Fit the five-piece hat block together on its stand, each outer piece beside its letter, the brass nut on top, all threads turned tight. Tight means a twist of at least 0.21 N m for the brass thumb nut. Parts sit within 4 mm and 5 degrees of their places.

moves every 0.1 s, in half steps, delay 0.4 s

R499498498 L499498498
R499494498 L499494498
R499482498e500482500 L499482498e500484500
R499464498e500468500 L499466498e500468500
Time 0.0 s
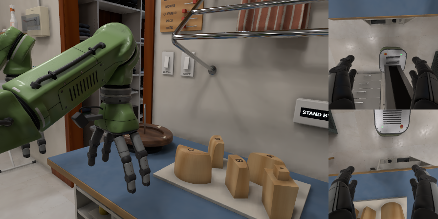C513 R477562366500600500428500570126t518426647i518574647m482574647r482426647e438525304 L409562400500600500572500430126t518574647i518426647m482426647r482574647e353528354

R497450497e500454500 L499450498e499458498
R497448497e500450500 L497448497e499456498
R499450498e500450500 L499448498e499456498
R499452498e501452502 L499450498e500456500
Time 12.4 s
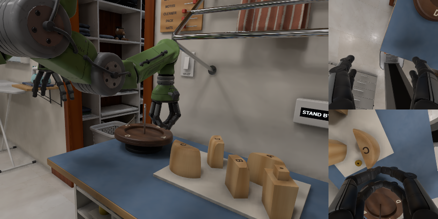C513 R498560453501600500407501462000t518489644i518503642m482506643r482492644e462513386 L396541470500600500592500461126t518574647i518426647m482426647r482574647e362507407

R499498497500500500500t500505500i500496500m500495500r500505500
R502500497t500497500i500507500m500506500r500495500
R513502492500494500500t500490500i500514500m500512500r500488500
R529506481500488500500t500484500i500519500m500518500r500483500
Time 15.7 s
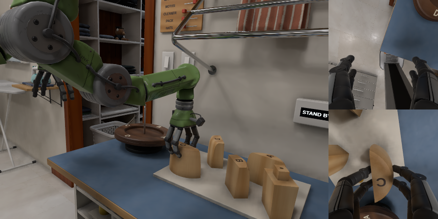C513 R519581442500600500422500437039t518470647i518525647m482527647r482470647e466519385 L396541470500600500592500461126t518574647i518426647m482426647r482574647e362507407

Rt500532486r500543478
R497496498
R496484499
R492468502500504500500
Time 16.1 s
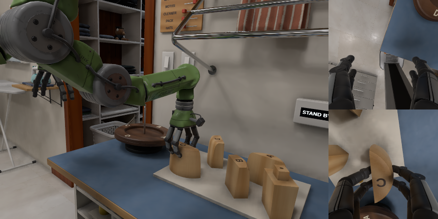C513 R519581442500600500422500437034t518474646i518524646m482526646r482473646e466519385 L396541470500600500592500461126t518574647i518426647m482426647r482574647e362507407

R478446512501512498500
R458430520500522500500
R437426531500530500500
R423434541500536500500
R415446550500538500500
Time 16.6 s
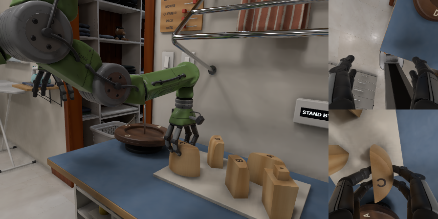C513 R518577442500600500421500439034t518474646i518524646m482526646r482473646e465517385 L396541470500600500592500461126t518574647i518426647m482426647r482574647e362507407

R412454557499538502500
R413466563499538502500
R416476570501538503500e495492540
R417484575502538501500e495494547
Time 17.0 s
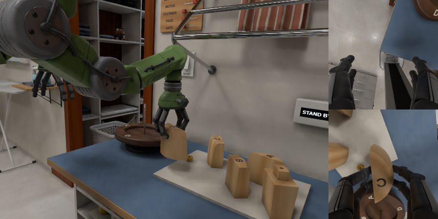C513 R504564449501600500409501458034t518474646i518524646m482526646r482474646e462514385 L396541470500600500592500461126t518574647i518426647m482426647r482574647e362507407

R419488576502538501500
R422490578502538501500
R425492582502536501500
R430494588502536501500
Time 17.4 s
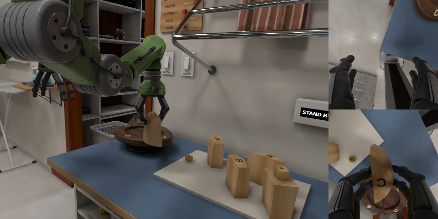C513 R487558463500600500401500484034t518474646i518524646m482526646r482474646e461513393 L396541470500600500592500461126t518574647i518426647m482426647r482574647e362507407

R436494590502538501500
R446496594502538501500
R455498597503538499500
R473500600503538499500
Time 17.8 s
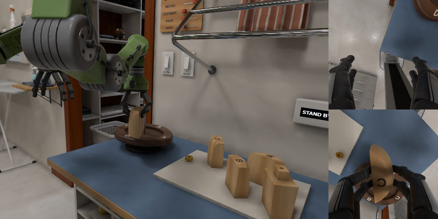C513 R469557482500600499401501514034t518474646i518524646m482526646r482474646e459513408 L396541470500600500592500461126t518574647i518426647m482426647r482574647e362507407

R491502594504538501500
R515504576504536501500
R530506556504530501500
R537506534504524501500
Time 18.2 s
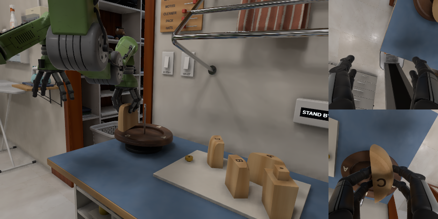C513 R460557499501600498407501537034t518474646i518524646m482526646r482474646e457509427 L396541470500600500592500461126t518574647i518426647m482426647r482574647e361507407

R536508519504518501500
R529508507503512499500
R521508501503508499500
R510504499
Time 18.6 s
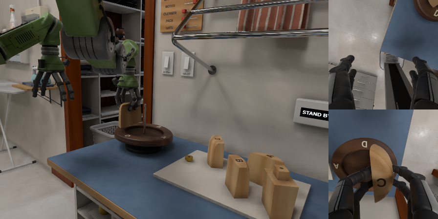C513 R463560515500600499419501558034t518474646i518524646m482526646r482474646e459503438 L396541471500600500592500461126t518574647i518426647m482426647r482574647e361507407

R504502498500502500500
R501500498
hold
Rt500531487i500459477
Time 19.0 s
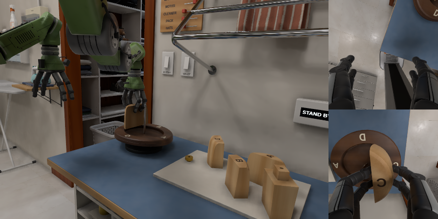C513 R468562517500600500424500565034t518474646i518524646m482526646r482474646e461503439 L396541470500600500592500461126t518574647i518426647m482426647r482574647e361507407

hold
hold
hold
hold
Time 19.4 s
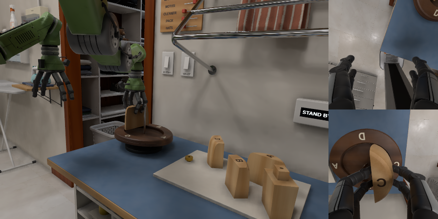C513 R468563517500600500424500565034t518474646i518524646m482526646r482474646e461502440 L396541470500600500592500461126t518574647i518426647m482426647r482574647e361507407

R502494497
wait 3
R499502497
R501510498502500501500
R501514498
R502514497
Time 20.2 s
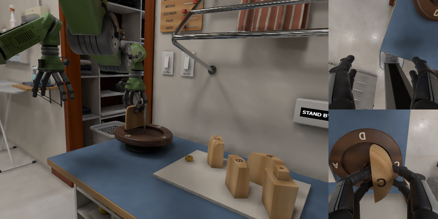C513 R469562517500600500424500565034t518474646i518524646m482526646r482474646e461502440 L396541470500600500592500461126t518574647i518426647m482426647r482574647e361507407

R502514497
R502514497
R499510497
R499504497
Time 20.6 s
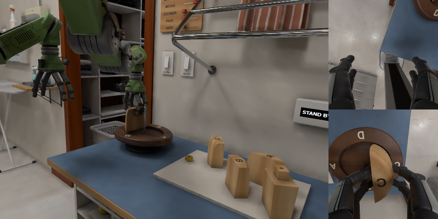C513 R469566517500600500424500565034t518474646i518524646m482526646r482474646e461503439 L396541470500600500592500461126t518574647i518426647m482426647r482574647e361507407

hold
hold
hold
hold
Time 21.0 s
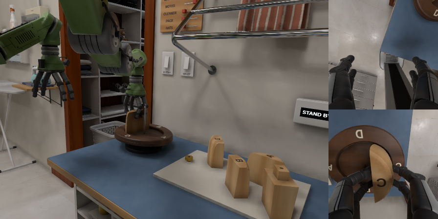C513 R469568517500600500424500565034t518474646i518524646m482526646r482474646e461504440 L396541470500600500592500461126t518574647i518426647m482426647r482574647e361507407

R499498497
R501500496
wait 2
R499500497t500524492i500467485m500467486r500534486
Rt500508498i500488497m500488497r500512497
R499498497t500499500i500501500m500501500r500500501
R499494497t500499500i500501500m500501500r500499500
R499486497t500499500i500501500m500501500r500499500
R499470497500498500500t500498500i500501500m500501500r500498500
R497440493500494500500t500495500i500507500m500506500r500495500
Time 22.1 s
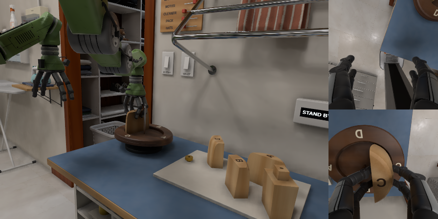C513 R469568517500600501424499565037t518472646i518525647m482527647r482472647e461504440 L396541470500600500592500461126t518574647i518426647m482426647r482574647e361507407

R497416486500490500500t500488500i500514500m500512500r500489500
R502410475500484500500t500488500i500515500m500513500r500488500
R510420463500480500500t500492500
R520442448498478499500
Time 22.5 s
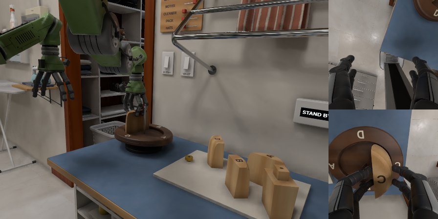C513 R469560516500600501422499563045t518468646i518529647m482531647r482469647e461503439 L396541471500600500592500461126t518574647i518426647m482426647r482574647e361507407

R529464438497478501500
R539494425497476501500
R548520419497476501500
R552542417497474501500
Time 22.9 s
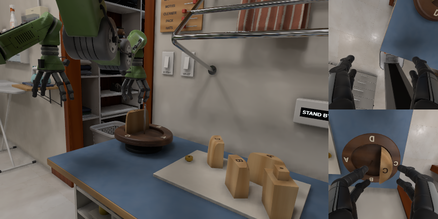C513 R471546510500600502415499553067t518458646i518542647m482541647r482459647e462501434 L396541470500600500592500461126t518574647i518426647m482426647r482574647e361507407

R554556421498474499500e512530434
R555566426497474498500
R555566431498474499500
R557566432498474499500
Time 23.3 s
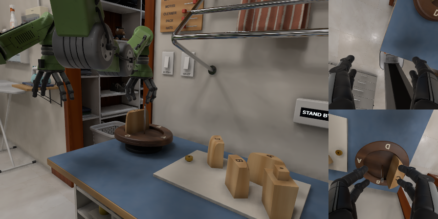C513 R480549495499600501407499538068t518458646i518542647m482542647r482458647e465507421 L396541470500600500592500461126t518574647i518426647m482426647r482574647e362507407

R561562432498474499500
R567554434498474499500
R574542434500474500500
R584524438501474498500
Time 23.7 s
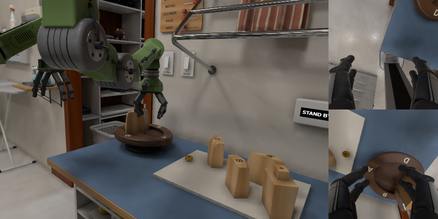C513 R493564478500600501401500517068t518458647i518542647m482542647r482458647e467514408 L396541470500600500592500461126t518574647i518426647m482426647r482574647e362507407

R589506441501474498500
R593490446499474497500
R595484450498474499500
R596482453498476499500
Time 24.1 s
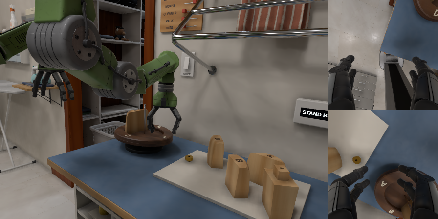C513 R507572467499600500400499500068t518458647i518542647m482542647r482458647e470518400 L396541470500600500592500461126t518574647i518426647m482426647r482574647e362507407

R597482454499476497500
R596484453499476497500
R597486451500474500500
R597490451500476500500
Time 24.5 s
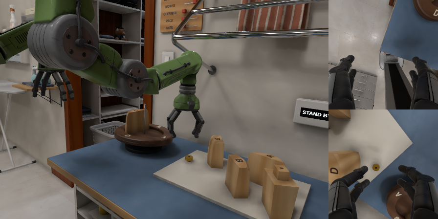C513 R527569457499600500402499482068t518458647i518542647m482542647r482458647e477515399 L396541470500600500592500461126t518574647i518426647m482426647r482574647e362507407

R597492451499476497500
R595496450499476497500
R595500450499476497500
R593504449501476498500
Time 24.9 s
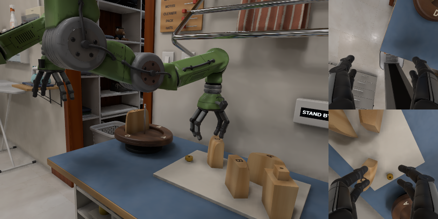C513 R548567447498600500407499464068t518458647i518542647m482542647r482458647e488510399 L396541470500600500592500461126t518574647i518426647m482426647r482574647e362507407

R592504448501476498500
R582502451501478496500
R571502458501482496500
R555502467499486497500
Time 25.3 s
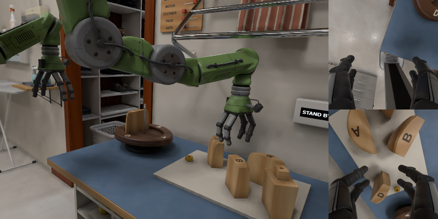C513 R571568435498600500415499447068t518458647i518542647m482542647r482458647e502505399 L396541470500600500592500461126t518574647i518426647m482426647r482574647e362507407

R541500474501490498500
R526502481501492498500
R518504488
R509504494499498497500
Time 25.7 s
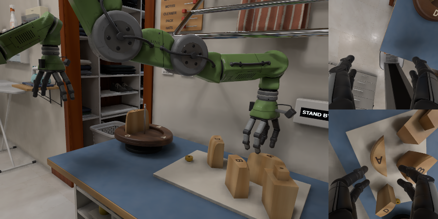C513 R585568427499600500423499436068t518458647i518542647m482542647r482458647e514499398 L396541470500600500592500461126t518574647i518426647m482426647r482574647e362507407

R502504497
hold
hold
hold
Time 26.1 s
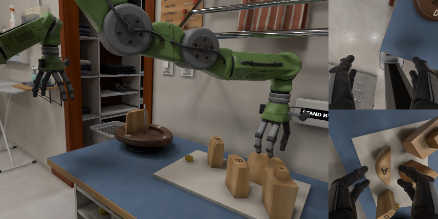C513 R589570425499600500425499434068t518458647i518542647m482542647r482458647e518496397 L396541470500600500592500461126t518574647i518426647m482426647r482574647e362507407

hold
hold
R496496499
R494496501
R494496501
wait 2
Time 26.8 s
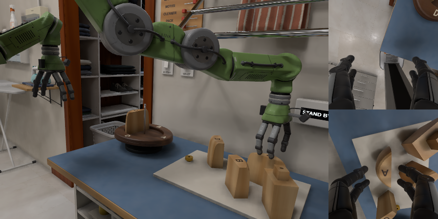C513 R589570425500600500425500434068t518458647i518542647m482542647r482458647e518497397 L396541470500600500592500461126t518574647i518426647m482426647r482574647e362507407

R497504498t500502500i500498500m500498500r500502500
R497514498500498500500t500505500i500495500m500495500r500505500
R497526498t500505500
R497534501t500505500i500495500m500495500r500505500
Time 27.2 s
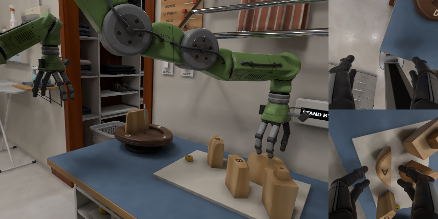C513 R589570425500600500425500434068t518458647i518542647m482542647r482458647e517497397 L396541470500600500592500461126t518574647i518426647m482426647r482574647e362507407

R497536501t500505500i500495500m500495500r500505500
R497530501t500505500i500495500m500495500r500505500
R498520499t500505500i500495500m500495500r500505500
R497512498t500505500i500495500m500495500r500505500
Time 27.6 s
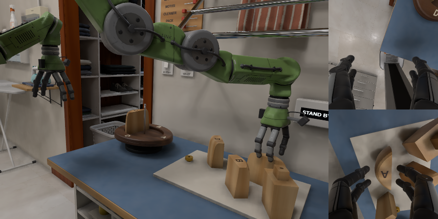C513 R589576425499600500425499433058t518464647i518537647m482537647r482463647e518498397 L396541470500600500592500461126t518574647i518426647m482426647r482574647e362507407

R497504498t500505500i500494500m500495500r500506500
Rt500505500i500494500m500495500r500506500
Rt500505500i500494500m500495500r500506500
R498498499t500505500i500499500m500499500r500506500
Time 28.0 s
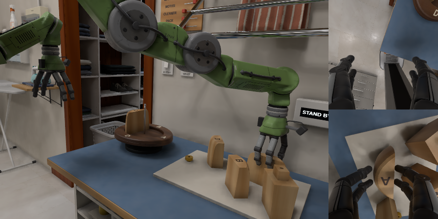C513 R589581425500600500425500433046t518470647i518532647m482531647r482469647e519499398 L396541470500600500592500461126t518574647i518426647m482426647r482574647e362507407

Rt500501500i500498499m500498500r500502499
Rt500511496i500481494m500482494r500518494
Rt500522491i500464485m500465486r500533486
Rt500530486i500455477m500455477r500543477
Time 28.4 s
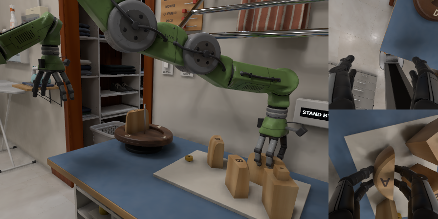C513 R589581425500600500425500433039t518475647i518529647m482529647r482473647e519499398 L396541470500600500592500461126t518574647i518426647m482426647r482574647e362507407

Rm500457479r500542478
Ri500457478
R496494499
R496482499501500498500t499528487
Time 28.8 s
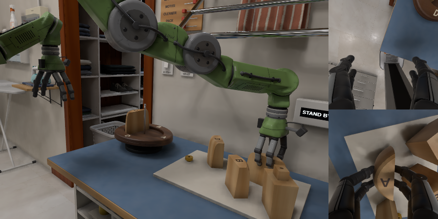C513 R589581425500600500425500433034t519477646i518526646m482526646r482475646e519499398 L396541470500600500592500461126t518574647i518426647m482426647r482574647e362507407

R493466500502502497500
R483450501505510489500
R470444502508516481500
R457450503511522476500
R450456508514524475500
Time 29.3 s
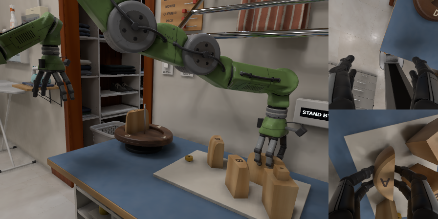C513 R588578425501600501425501434034t519477646i518526646m482526646r482475646e517500397 L397541470500600500592500461126t518574647i518426647m482426647r482574647e362506407

R445464512516526475500
R447462515516526475500
R446460520517526478500
R445452526519526479500
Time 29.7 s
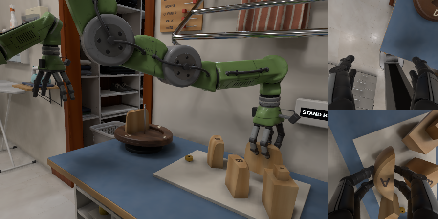C513 R581568426517598507418518446034t519477646i518526646m482526646r482475646e500511392 L396541470500600500592500461126t518574647i518426647m482426647r482574647e362506407

R441446535520528480500
R435442544523528484500
R426450552520528492500
R415462557517528499500
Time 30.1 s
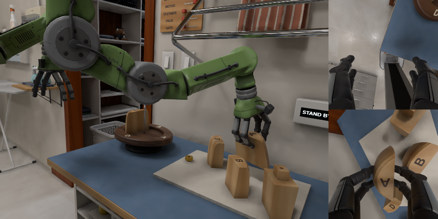C513 R572561430534593513414536463034t519477646i518526646m482526646r482475646e482519387 L396541470500600500592500461126t518574647i518426647m482426647r482574647e362506407

R407482559514528507500
R401496557512528515500
R398508553510528518500
R398514550508528520500
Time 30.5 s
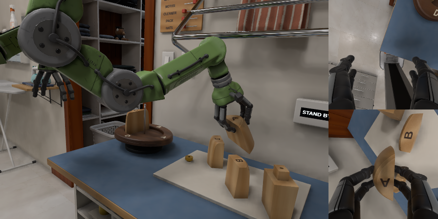C513 R556550441546587518413548490034t519477646i518526646m482526646r482475646e470522385 L396541470500600500592500461126t518574647i518426647m482426647r482574647e362506407

R397518548508528520500
R398518550507528519500
R400518554507530519500
R404516559505530518500
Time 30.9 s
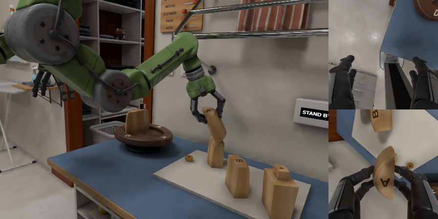C513 R538551451542589516409541510034t519477646i518526646m482526646r482475646e465522386 L396541470500600500592500461126t518574647i518426647m482426647r482574647e362507407

R411514566503530521500
R417512575502528523500
R431506584500528526500
R442504584497528529500
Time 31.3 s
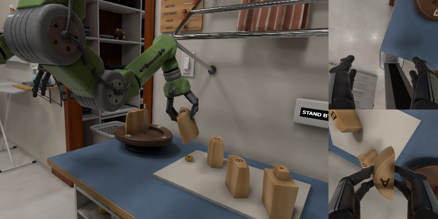C513 R515555463532594513410527534034t519477646i518526646m482526646r482475646e463522390 L396541470500600500592500461126t518574647i518426647m482426647r482574647e362507407

R456502581496524528500
R468504570495520526500
R478506555496516521500
R485508541497514515500
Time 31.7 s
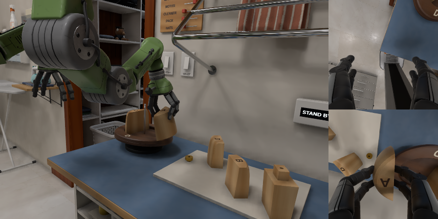C513 R501557478520598507415514550034t519477646i518526646m482526646r482475646e466518406 L396541470500600500592500461126t518574647i518426647m482426647r482574647e362507407

R491510525500510512500
R495510516500506507500
R498508506
R499504502
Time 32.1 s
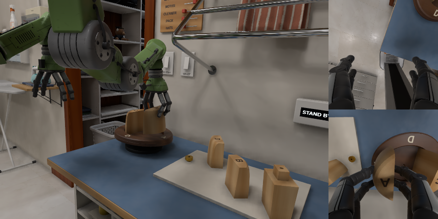C513 R495560492504600501421503562034t519477646i518526646m482526646r482475646e469513420 L396541471500600500592500461126t518574647i518426647m482426647r482574647e361507407

hold
R499498497
hold
hold
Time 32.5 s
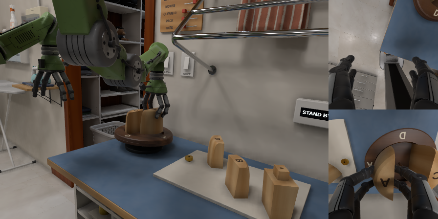C513 R493562495500600500424500565034t519477646i518526646m482526646r482475646e470512422 L396541470500600500592500461126t518574647i518426647m482426647r482574647e361507407

hold
hold
hold
R499498497
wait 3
R501502498
R503510499
R503514499
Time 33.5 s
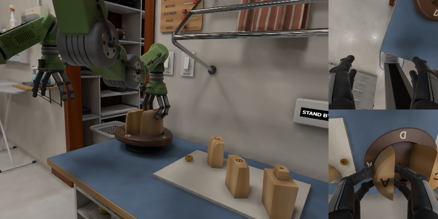C513 R494563495500600500424500565034t519477646i518526646m482526646r482475646e470513422 L396541470500600500592500461126t518574647i518426647m482426647r482574647e361507407

R503514499
R501516498
R499514497
R499510497
R499504497
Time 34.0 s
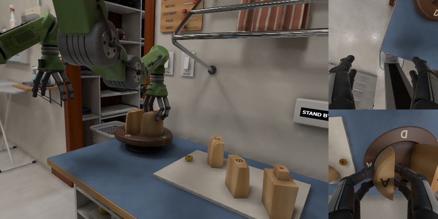C513 R494565495500600500424500565034t519477646i518526646m482526646r482475646e471514422 L396541470500600500592500461126t518574647i518426647m482426647r482574647e361507407

hold
hold
hold
hold
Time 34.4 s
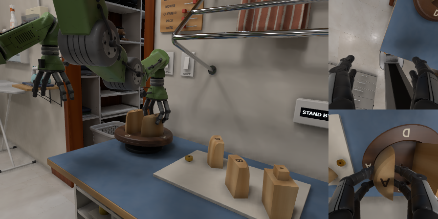C513 R494569495500600500424500565034t519477646i518526646m482526646r482475646e471515422 L396541470500600500592500461126t518574647i518426647m482426647r482574647e361506407

hold
R499500497t499522491i501466486m501467486r501533486
R499498497t500508498i500488497m500488497r500512497
R499496497t500499500i500500501m500500501r500499500
R499494497t500499500i500501500m500501500r500499500
R499484497t500498500i500501500m500501500r500499500
R501472496503498499500t500498499i500501499m500501499r500499499
R502448487506496494500t500494500i500505500m500505500r500494500
R505434474509494489500t500488501i500511500m500511500r500489500
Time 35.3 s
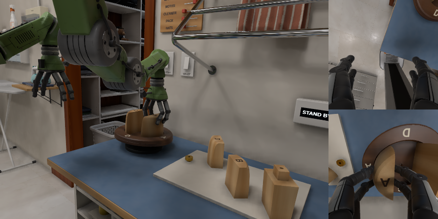C513 R494568495500600500424500565038t519474646i518528647m482528647r482473647e470514422 L396541470500600500592500461126t518574647i518426647m482426647r482574647e361507407

R506440458513492484500t500486501i500516500m500515500r500486501
R508460441512488482500i500511499m500510500r500490500
R515484426512484482500i500504500m500504500
R526506419509480482500
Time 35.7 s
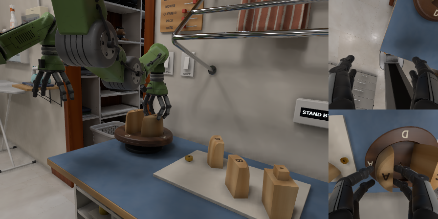C513 R495557492505600506422500562054t519466647i518536647m482535647r482466647e469514418 L396541470500600500592500461126t518574647i518426647m482426647r482574647e361506407

R544528421505478484500
R560542427502476487500i500499500
R577546441495474492500
R588544453492474497500
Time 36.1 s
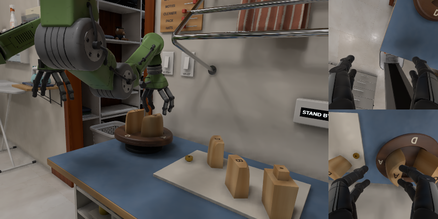C513 R500555477516597516415506552068t519458647i518543647m482542647r482458647e465521402 L396541470500600500592500461126t518574647i518426647m482426647r482574647e362506407

R600534465489476502500
R604524472486476507500
R607512479485476509500
R605504485483478511500
